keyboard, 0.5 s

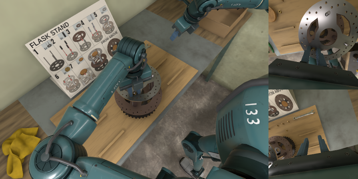R 167 511 593, -25 93 27, 74 1 67, 32. L -18 533 322, 0 100 -1, 92 0 40, 21. Base. Camera 724, -3 85 53, 100 3 0

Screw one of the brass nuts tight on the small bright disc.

L> q59 j1
